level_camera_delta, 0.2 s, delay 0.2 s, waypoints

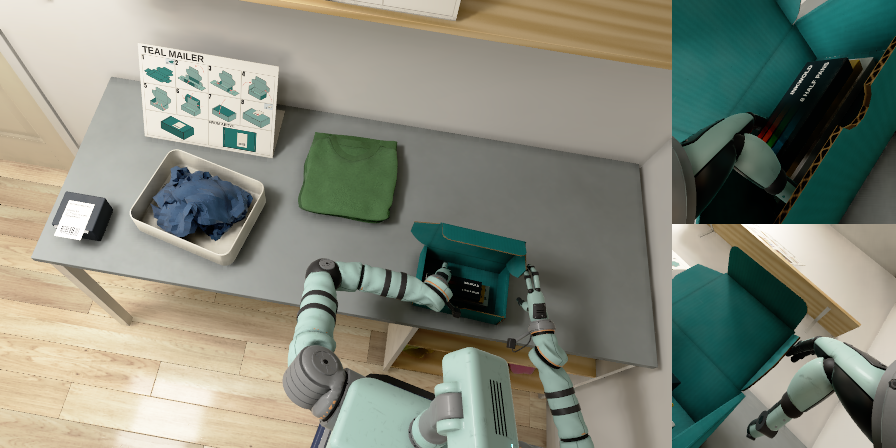R 574 1363 484, -6 58 82, -3 -82 58, 81, tips 13 -14 101, 18 92 102, 3 93 103. L 373 1486 516, 0 100 1, -46 1 -89, 81, tips 12 13 102, 17 -90 103, 3 -95 101. Base. Camera 1496, 5 90 43, 100 -5 0

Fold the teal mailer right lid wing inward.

R466497502500513500500t499500500i502501500m500500501 L499508501499499501497t500495501i500501500m501501502 B500500500
